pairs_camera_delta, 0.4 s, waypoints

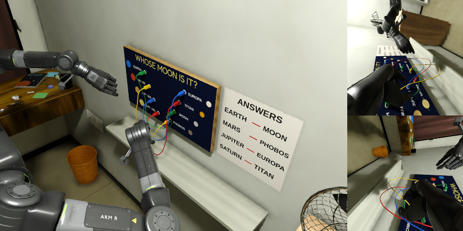R -99 97 1093, 49 32 81, -70 -41 59, 11, tips 15 28 125, 15 66 126, 6 43 74, -10 40 66, -21 39 59. L -260 -99 1164, 52 33 79, -67 -42 61, 12, tips 15 -28 124, 15 -65 125, 6 -43 74, -10 -40 67, -21 -39 60. Base. Camera 1695, 0 -82 -57

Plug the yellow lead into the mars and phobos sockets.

R: position x=-3 y=+5 z=-6 rotation rx=-0.3 ry=-0.1 rz=+0.1 grip=-1 thumb thumb_x=+0 thumb_y=+0 thumb_z=+0 index index_x=-1 index_y=+0 index_z=+0 middle middle_x=+0 middle_y=+0 middle_z=+0 ring ring_x=+0 ring_y=+0 ring_z=+0 little little_x=+0 little_y=+0 little_z=+0 | L: position x=-7 y=+3 z=-2 rotation rx=-0.2 ry=-0.2 rz=+0.3 thumb thumb_x=+0 thumb_y=+0 thumb_z=+0 index index_x=+0 index_y=+0 index_z=+0 middle middle_x=+0 middle_y=+0 middle_z=+0 ring ring_x=+0 ring_y=+0 ring_z=+0 little little_x=+0 little_y=+0 little_z=+0 | base forward=+0 left=+0 turn_left=+0.0
